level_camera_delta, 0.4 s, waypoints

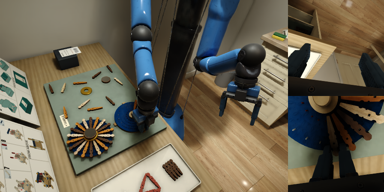R 48 649 438, 0 100 0, 85 0 53, 16. L 381 492 399, 5 91 -40, 78 -29 -55, 94. Base. Camera 693, 6 72 70, 100 -8 0

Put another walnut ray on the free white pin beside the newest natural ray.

R474473526500498500500 L500500500 B500500500
